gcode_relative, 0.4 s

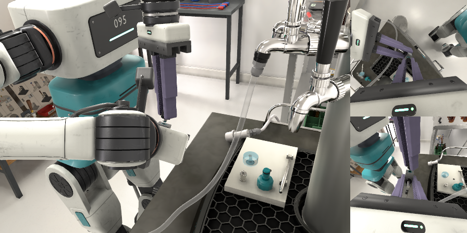R 365 -193 1056, -32 74 -59, 95 23 -23, 26. L 368 -164 1104, 8 -18 -98, -83 52 -17, 17. Base. Camera 652 -597 1417, -44 72 -54, 87 48 -7

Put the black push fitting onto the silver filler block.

T1 G91 G1 X0.0 Y0.0 Z0.0 A0.0 B0.0 C0.0 S0.0
T2 G91 G1 X0.0 Y-3.0 Z-7.2 A0.0 B-0.2 C0.0 S0.1
